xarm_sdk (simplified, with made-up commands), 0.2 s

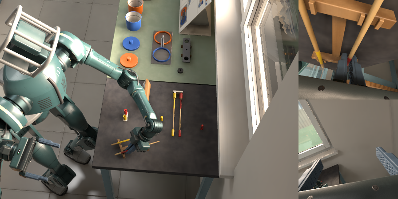R 406 -309 1260, 94 31 -11, 30 -95 -12, 110. L 489 35 820, -38 -47 -80, 77 -64 1, 7. Base. Camera 947 -593 2466, -27 47 -84, 86 52 2
right.set_servo_cartesian([406.4, -308.9, 1260.3, -132.1, -80.9, -29.9])
right.set_gripper_position(850)
left.set_servo_cartesian([489.2, 35.1, 820.1, 179.4, 36.9, 50.0])
left.set_gripper_position(51)
base.move(0.0, 0.0, 0.0)

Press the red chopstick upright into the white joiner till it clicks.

right.set_servo_cartesian([406.5, -308.9, 1260.3, -132.1, -80.9, -29.9])
left.set_servo_cartesian([489.3, 35.1, 820.1, 179.5, 37.0, 50.3])
left.set_gripper_position(0)
base.move(0.0, -0.1, 0.0)
